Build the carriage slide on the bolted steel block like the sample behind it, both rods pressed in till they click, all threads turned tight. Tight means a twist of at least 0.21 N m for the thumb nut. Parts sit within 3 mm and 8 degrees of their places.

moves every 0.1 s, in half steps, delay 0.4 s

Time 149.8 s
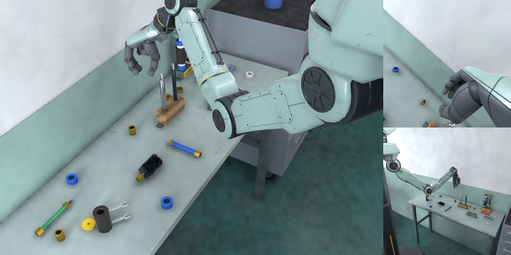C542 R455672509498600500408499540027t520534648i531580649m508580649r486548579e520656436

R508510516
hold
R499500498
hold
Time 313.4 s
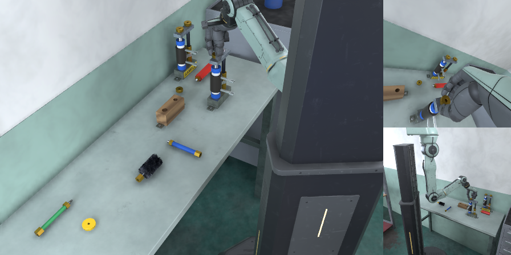C542 R513683550500600500477500597020t519535649i531574650m508575650r487549571e566655452

R498500501499578498500t503518495i498491497m499492497r500501499
R498500501499576498500t501508498i499496499m500496499r500499501
R500500500497566499500t500499500i500501500m501500500
R500500500497518499500m500501500
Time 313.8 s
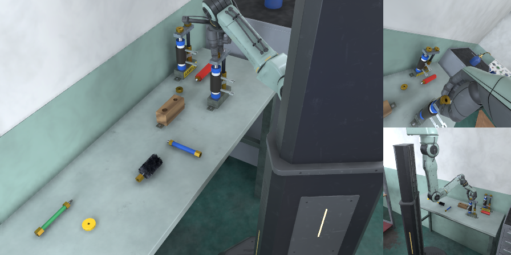C542 R513683550499600500526500596020t520536649i531574650m508575650r486551568e561654457

R500500500497454499500i500501500
R501500497498422501500t501500500i500501500m500501500
R501500497500418500500t500498500i500502500m500501500
R502500499500420500500t499496500i500505500m500504500r500499502
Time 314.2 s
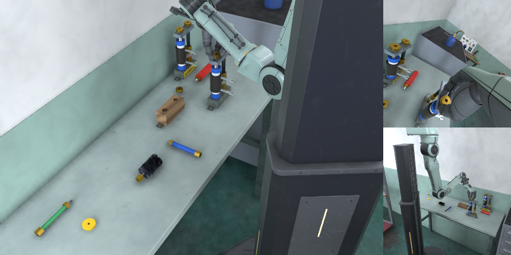C542 R513683550500600501573500568022t519535649i531575650m508576650r486551568e551652467

R500500500501426502500m500504499r500498506
R498502501501432502500t500499500r500499506
R500502500500436500500i499501500m500501500r500499507
R502500499500436500500r500499506
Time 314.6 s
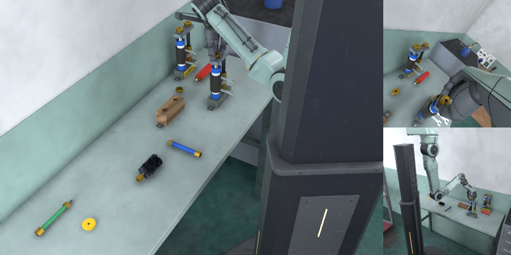C542 R513683550500600500535500594025t520533649i531577650m508578650r486551568e559654459

R502500499501436502500
R500500500501438502500m500499500
R500500500501438502500r500500501
R501500502500436500500
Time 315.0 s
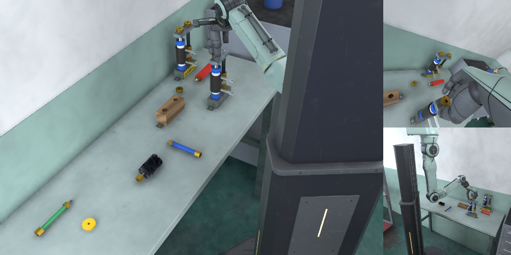C542 R512684550501600499483501599032t519530649i531581650m508582649r486549575e565655453

R501500502498436501500
R500500500498432501500
R500500500500428500500
R500500500500424500500t500503500i500497500m500499500
